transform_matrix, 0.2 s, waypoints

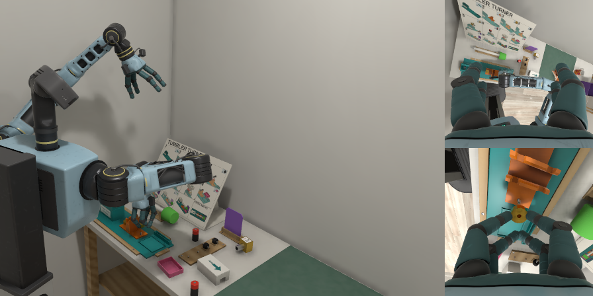R 381 -115 852, 0 -11 -99, 100 -2 0, 19, tips 18 -17 130, 19 18 131, -19 5 128, -19 -5 127. L 455 -68 1367, 35 -36 -87, -7 -93 36, 112, tips 19 66 131, 19 -66 131, -19 -66 131, -19 66 131. Base. Camera -724 -929 1697, 85 39 -35, 44 -90 7
right matrix: 0.015 1.000 0.000 0.381 0.994 -0.015 -0.108 -0.115 -0.108 0.002 -0.994 0.852; gripper: 0.019; thumb: 0.018 -0.017 0.130; index: 0.019 0.018 0.131; middle: -0.019 0.005 0.128; ring: -0.019 -0.005 0.127
left matrix: 0.934 -0.067 0.352 0.455 0.067 -0.932 -0.355 -0.068 0.351 0.355 -0.866 1.367; gripper: 0.112; thumb: 0.019 0.066 0.131; index: 0.019 -0.066 0.131; middle: -0.019 -0.066 0.131; ring: -0.019 0.066 0.131
base: 0.000 0.000 0.000

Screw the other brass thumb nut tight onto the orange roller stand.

right matrix: 0.016 1.000 0.000 0.381 0.994 -0.016 -0.108 -0.115 -0.108 0.002 -0.994 0.853; gripper: 0.004; thumb: 0.018 0.003 0.121; index: 0.019 -0.014 0.114; middle: -0.019 -0.017 0.115; ring: -0.019 0.015 0.115
left matrix: 0.933 -0.067 0.353 0.455 0.067 -0.932 -0.355 -0.068 0.353 0.355 -0.866 1.367
